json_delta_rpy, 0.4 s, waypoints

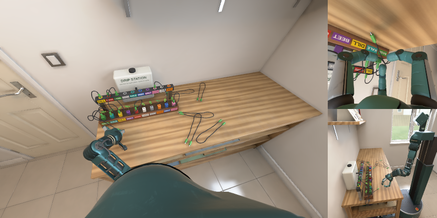R 499 220 79, 68 28 -68, -22 96 18, 24, tips 0 -20 137, 18 10 137, -18 10 136. Base. Camera 105 -18 708, 62 -15 -77, -24 -97 0

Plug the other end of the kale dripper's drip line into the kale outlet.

{"arm": {"position": {"x": 39.7, "y": -3.7, "z": -40.8}, "rotation": {"roll": -15.6, "pitch": 25.4, "yaw": 11.7}, "grip": 0.17, "thumb": {"thumb_x": 0.0, "thumb_y": -0.5, "thumb_z": -0.1}, "index": {"index_x": 0.5, "index_y": -0.3, "index_z": 0.5}, "middle": {"middle_x": -0.2, "middle_y": 0.3, "middle_z": 0.2}}, "base": {"forward": -0.1, "left": 0.0, "turn_left": 0.0}}
